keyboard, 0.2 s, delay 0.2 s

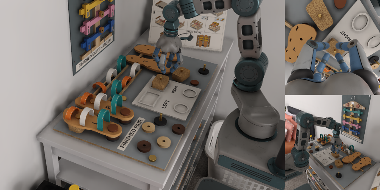R 154 775 1280, 0 100 0, -45 0 -89, 33, tips 0 -26 158, 27 0 157, 0 26 157, -26 0 157. Base. Camera 876, 4 59 81, 100 -6 0

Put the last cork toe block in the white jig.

> d30 f5 w26 e5
